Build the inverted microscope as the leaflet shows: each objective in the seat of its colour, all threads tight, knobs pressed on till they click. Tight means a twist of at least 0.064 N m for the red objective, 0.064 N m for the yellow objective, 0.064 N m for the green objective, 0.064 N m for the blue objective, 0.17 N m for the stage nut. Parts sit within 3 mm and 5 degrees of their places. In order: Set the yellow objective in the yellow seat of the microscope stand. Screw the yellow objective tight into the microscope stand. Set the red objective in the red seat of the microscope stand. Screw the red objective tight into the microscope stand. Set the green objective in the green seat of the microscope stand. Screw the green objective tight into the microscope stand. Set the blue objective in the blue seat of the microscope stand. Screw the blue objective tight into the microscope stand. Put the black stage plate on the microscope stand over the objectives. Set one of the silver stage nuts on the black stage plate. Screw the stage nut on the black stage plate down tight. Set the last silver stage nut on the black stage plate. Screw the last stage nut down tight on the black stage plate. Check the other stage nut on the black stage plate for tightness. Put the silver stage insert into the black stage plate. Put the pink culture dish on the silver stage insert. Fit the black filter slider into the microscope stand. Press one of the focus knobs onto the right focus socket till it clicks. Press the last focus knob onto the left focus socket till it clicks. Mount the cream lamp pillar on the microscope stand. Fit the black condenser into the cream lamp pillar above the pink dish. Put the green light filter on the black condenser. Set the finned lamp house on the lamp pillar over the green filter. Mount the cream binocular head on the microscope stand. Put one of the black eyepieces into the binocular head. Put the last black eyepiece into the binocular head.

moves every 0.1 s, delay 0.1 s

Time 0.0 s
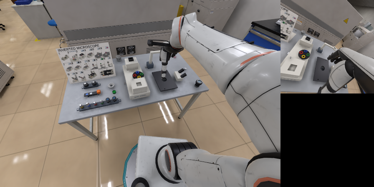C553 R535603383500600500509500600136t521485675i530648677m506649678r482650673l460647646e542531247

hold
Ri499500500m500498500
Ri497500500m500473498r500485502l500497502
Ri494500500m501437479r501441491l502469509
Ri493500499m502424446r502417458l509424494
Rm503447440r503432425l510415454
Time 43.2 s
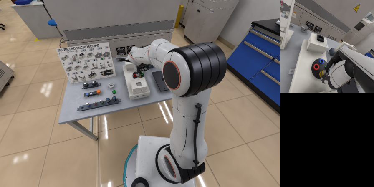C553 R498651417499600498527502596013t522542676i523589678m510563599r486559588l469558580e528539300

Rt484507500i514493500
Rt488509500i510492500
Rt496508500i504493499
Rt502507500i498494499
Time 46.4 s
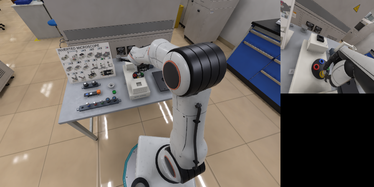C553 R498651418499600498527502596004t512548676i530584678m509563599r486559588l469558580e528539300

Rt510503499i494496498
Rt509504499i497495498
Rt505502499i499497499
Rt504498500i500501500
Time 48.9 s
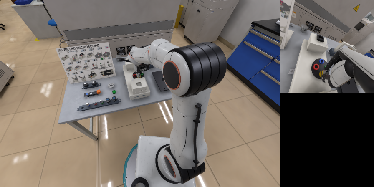C553 R499651417500600498527502596006t522546676i523585678m509562597r486557586l470557578e528539300

hold
R501499499500502500500m500500496r500501496l500501497
R501499499500506500500
R501499499500509500500m500501496r499502498l500501498
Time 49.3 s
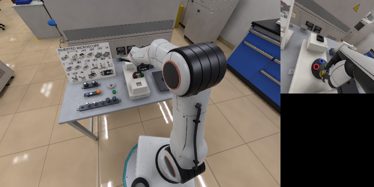C553 R499651417500600498529502596006t522546676i523584678m509562593r486558581l469558574e527539300

R501499499500509500500
R501499498500509500500
R501499498500509500500t504517495m500501499r500502499
R501499498500509500500
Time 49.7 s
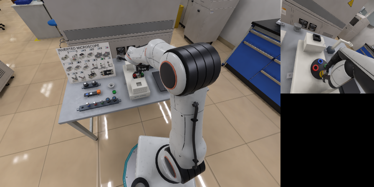C553 R499651417499600499541502591006t520546676i523585678m509563590r486559580l469559573e526540301

R501499498500509500500
R501499498500510500500
R501499498500510499500
R501499498499509499500t506514496i501487496
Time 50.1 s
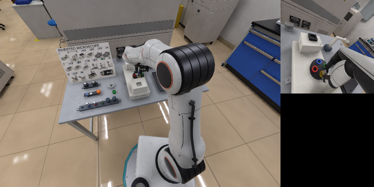C553 R499651417498600499553502585006t519547676i523585678m509564589r486561580l469559572e524541303

R501499498499509500500t505509498i500492498r499501499
R501499498500509500500t506511498i501490497
R500499499500509500500t506512497i502488496
R500499499500509500500t505510498i501490497
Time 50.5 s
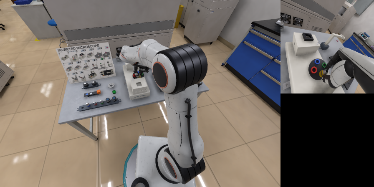C553 R499651417499600499564501577006t520547676i522585678m509564589r485561579l469559572e522542305

R500500499500510500500t505512497i501488497
R500499499500508500500t506514496i502487496
R499500500499505500500t506516495i502485495
R500500500500504500500t507516495i502484494
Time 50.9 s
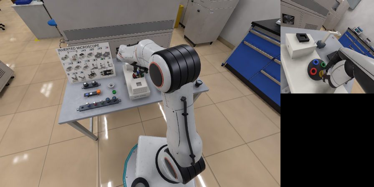C553 R499651417499600499574502567006t519547676i523585678m509564589r485561579l469559572e520544307

R500499500500503500500
R500499499500503500500i502485495
R500499500500503500500
R500499500500503500500
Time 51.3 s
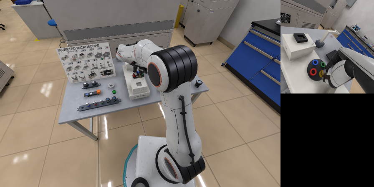C553 R499651417499600499578501563005t519547676i522584678m509564589r485561579l469559572e519545308

R500499500500503500500
R500499500500503500500t508516495
R500499499500503500500
R500499499500503500500
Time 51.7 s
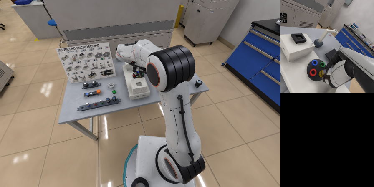C553 R499651417499600499580501559005t519547676i522584678m509564589r485561579l469559572e518546309

R500499500500503500500
R500499500500505501500
R499499500500507501500t509516495
R499499500500507500500
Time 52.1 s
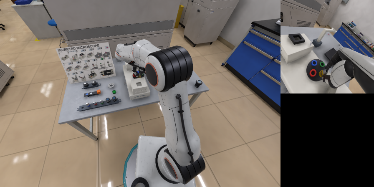C553 R499651417498600499584502554005t519547676i522584678m509564589r485561579l469559572e518547311

hold
hold
R501499499
hold
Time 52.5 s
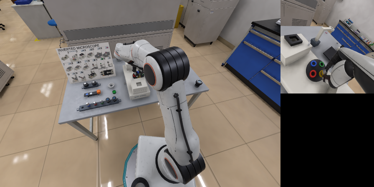C553 R499651417499600499586501550005t519547676i522584678m509564589r485561579l469559572e517548311

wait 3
Rt505510497i501490497
Rt501502499i500498499
Rt500499500i500501500l500500501
Rt500499500i500501500l500500501
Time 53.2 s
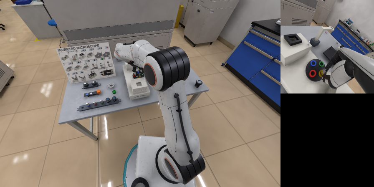C553 R499651416499600499587501550007t520546676i522585678m509564589r485561579l469559572e517548311

Rt501498500i500502500l501500500
Rt501498500i500502500l501500500
Rt501496500i499504500r501500500l500500499
Rt500497500i499503500
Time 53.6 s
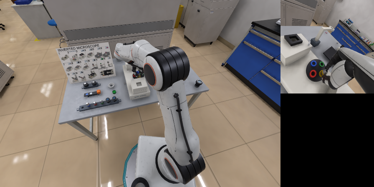C553 R499651417499600499587501550011t521543676i522588678m509564589r486562579l468559572e517548311

Ri499503500m500497505r501497504l501497504
Rt501499501i500502500m500499505r500498504l502496506
R501496499m500499510r499497509l501499506
R500489500m500500507r499499506l501500504
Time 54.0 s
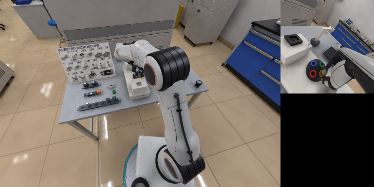C553 R499651417499600499586502550015t521541676i522592678m509562595r486559585l469556578e517547311

R500481500m500500504
R499474499m500500503r500500503l500500502
R496471496t500496500i500504500m500500503r500500503l500500502
R486475489500499500500m500500503r500500503l500500502
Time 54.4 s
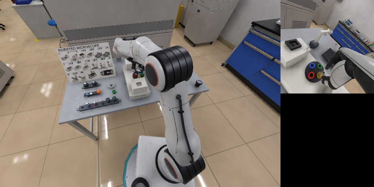C553 R498641416499600499586501550016t521540677i522593678m509562601r486558590l469556581e518545308

R474482481500498500500t500496500m499500503r500500503l501500502
R462488472500497500500m499500503l501500502
R454491466500494500500m500500503r500499502
R449495463499491500500l501499502
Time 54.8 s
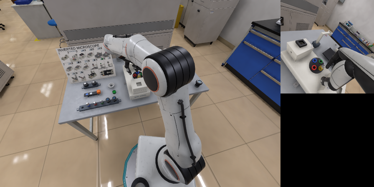C553 R482635406499600500584501555021t521536677i522597678m509562605r486558594l470556584e515543302

R448498463499490500500
R448500463499490500500
R449502463499489500500
R449505463499488500500
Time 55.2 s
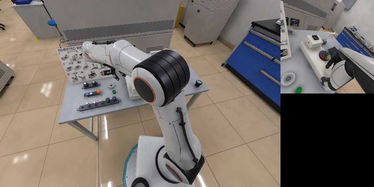C553 R460635390500600500574500567021t521536677i522597678m509562605r486557594l470555585e509542295

R449507463500489501500
R448510463500489501500
R449512464499489501500
R450515464499489501500
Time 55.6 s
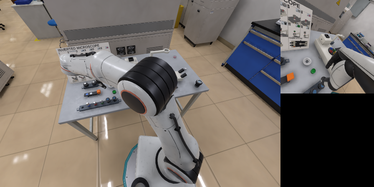C553 R438639375501600500562499578021t521536677i522597678m509562605r486557594l470555585e502544291

R452519465499490501500
R455525468499492501500
R462529473499494501500
R474529481
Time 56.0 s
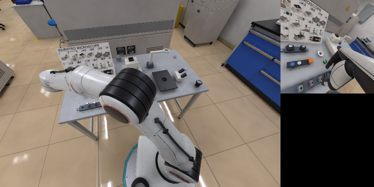C553 R418649361502600500552499585021t521536677i522597678m509562605r486557594l470555585e491550288

R486525489
R495518496500499502500
R499511499
R501506500
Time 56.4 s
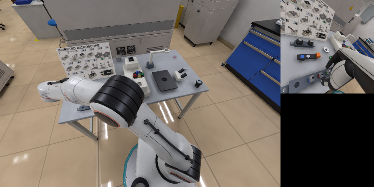C553 R414658358501600500551500586021t521536677i522597678m509562605r486557594l470555585e488552288

hold
R501501500500500500500
hold
hold
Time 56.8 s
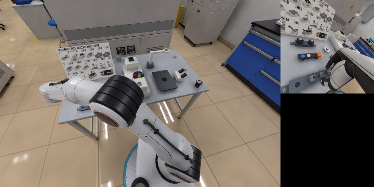C553 R414659358501600500551500586021t521536677i522597678m509562605r486557594l470555585e487553289

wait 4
R501499500
R502499501
hold
R501499500
hold
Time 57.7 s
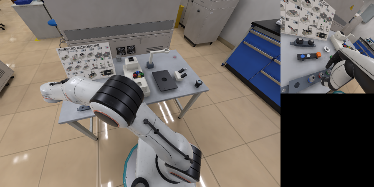C553 R415659359501600500551500586021t521536677i522597678m509562605r486557594l470555585e488553289

hold
R501503499
R501509499
R501516500
R501519500
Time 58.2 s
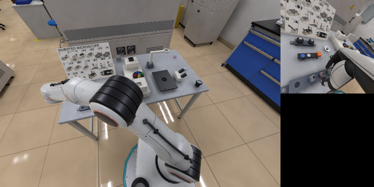C553 R415661359501600500551500586021t521536677i522597678m509562605r486557594l470555585e487553289

R501517500
R501512500
R501507499
hold
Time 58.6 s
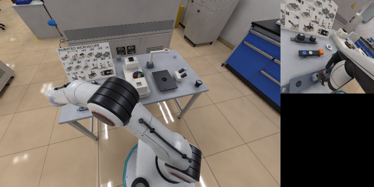C553 R415668359501600500551500586021t521536677i522597678m509562605r486557594l470555585e485556290

hold
Rt500501500
Rt500505500i499496500
R501499500
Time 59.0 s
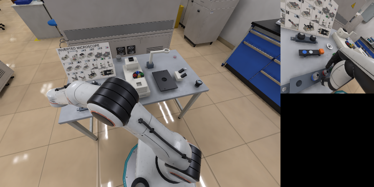C553 R415669359501600500551500586021t521537677i522597678m509562605r486557594l470555585e484556290

Rt500505500i500495500
Rt500504500i500495500
Rt500504500i501495500
Rt500504500i501495500
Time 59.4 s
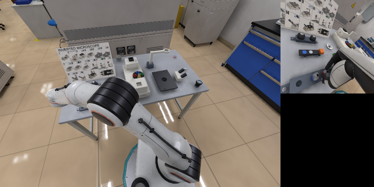C553 R415669359501600500551500586011t522543677i522590678m509562605r486557594l470555585e485556290

Rt500505500i501495500
Rt500499500i500495500
Ri500497500
Rt500506498i500495498m500500499r500500499l500500499
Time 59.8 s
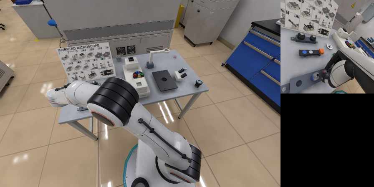C553 R415669359501600500551500586009t521543677i522585679m509562606r486557594l470555585e485556290

Rt501514497i501491497m500500496r500500496l500500497
Rt501519495i502487495m500499495l501500496
Rm500500495r500500496l501501496
Ri502486495m500500495r500500496l501501496
Rm500500495r500500496l501501496
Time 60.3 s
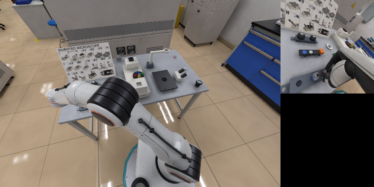C553 R415669359501600500551500586005t521547676i522585678m509562600r486557589l470556580e485556290

Ri502486496m500500496r500501496l501501497
Rt501515496m500500496r500501496l500501497
R501493500m500500496r500501496l500501497
R502485500m500500496r500501496l500501497
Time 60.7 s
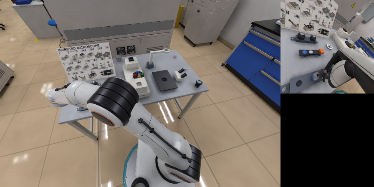C553 R415669359501600500551500586006t521547677i522585678m510562594r486557584l470557576e485556290

R506475504m500501496
R512469509500499500500r499502498l500501498
R522466519500497500500m500502498l500501499
R532467528500495500500
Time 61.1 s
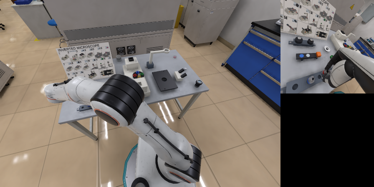C553 R418658361500600500550500587006t521547677i522585678m510563590r486559581l469559573e492550289

R540471535500492500500r500502499
R543476537500490500500
R545481538500490500500
R546484538501490500500
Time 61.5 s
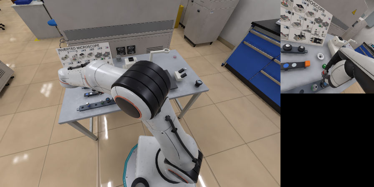C553 R435647377500600499539501592007t521547677i522585678m510564589r486561580l469559572e506542290

R546487539501489500500
R547489540501489500500
R547492540501489500500
R547493540501489500500
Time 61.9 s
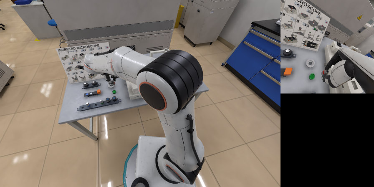C553 R452643392500600498525501597007t521547677i522585678m510564589r486561580l469559572e515538291

R547496539501490500500
R547498539502490500500
R545501538502492500500
R543504537501494501500
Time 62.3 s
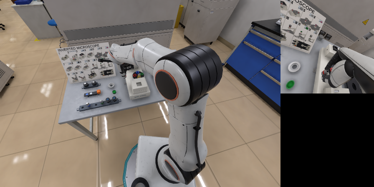C553 R475641411501600499506501600007t521547677i522585678m510564589r486561580l469559572e524538296

R535508530501496501500
R525511521
R515511512
R507509504
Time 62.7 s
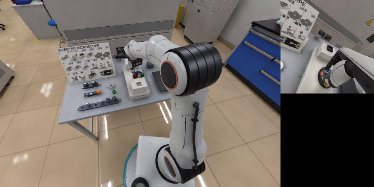C553 R487645422500600498501502600007t521547677i522585678m510564589r486561580l469559572e527540301

R502506500
R500503499
R500502499
hold
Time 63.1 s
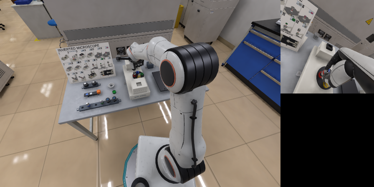C553 R489648423500600499502501600007t521547677i522585678m510564589r486561580l469559572e526540303

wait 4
R501498499
hold
hold
hold
R501499498
R500501498
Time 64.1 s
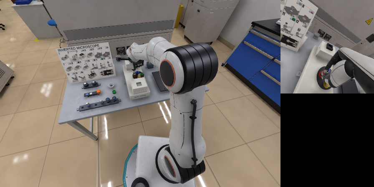C553 R488648423500600499502501600007t521547677i522585678m510564589r486561580l469559572e526541303

R500503499501499499500
R501503499
R501502499
R501502499t502515496
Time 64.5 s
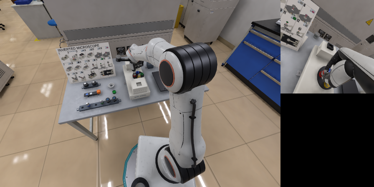C553 R488650423501600500501500600007t521547677i522585678m510564589r486561580l469559572e526541304

R501503499
R501503499
hold
R501498499
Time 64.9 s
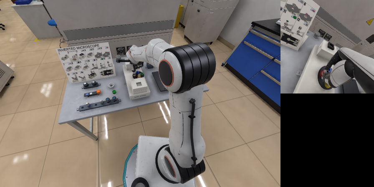C553 R488651423501600500501500600007t521547677i522585678m510564589r486561580l469559572e526541304

hold
R501499499
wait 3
Rt500503499i500497499m500500501r500500501l500500501
Rt500497500i500503500m500500503r500499502l500499502
Rt500496500i501504500m500499504r500499503l501499503
Rt495497500i505503500m500499504r500499503l501499503
Rt489501500i511499500m500500503r500500503
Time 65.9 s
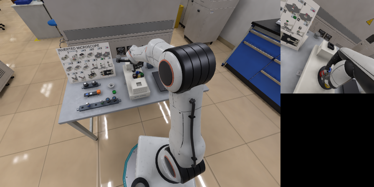C553 R488651423501600500501500600012t520543677i524589678m510563593r486560583l469558575e526541304

Rt485506500i514494500m500500502l500500502
Rt487508500i512492500m500500502r500500502
Rt494508500i505493500m500500502l501500502
Rt501507499i499494499r500499502
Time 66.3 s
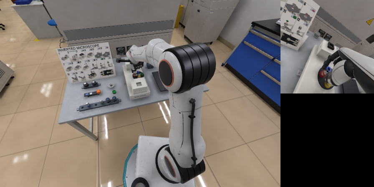C553 R488651423501600500501500600001t504550677i540581678m510564596r486560586l469558578e526541304

Rt504507499i495494499m500500501
Rt505504500m500500501
Rt505503500r500500501l500500501
Rt506502500i497497499m500500501
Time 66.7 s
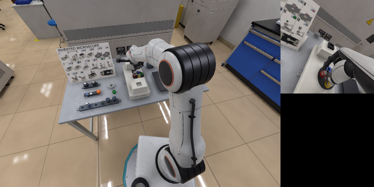C553 R488651423501600500501500600000t506553677i536579679m510564597r486559587l470558579e526541304

Rt507501499i496498498
Rt508501499i494499498
Rt509501499i493499498
Rt510502499i493498498m500500501
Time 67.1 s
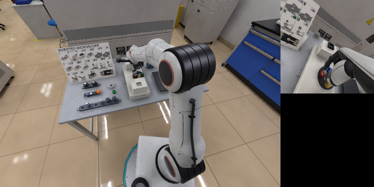C553 R488651423501600500501500600004t512548677i530584678m510564598r486559588l469558579e526541304

Rt510503499i494496499
Rt508504499i495495499
Rt505500500i497499500
Rt502498500i499502500r500500501
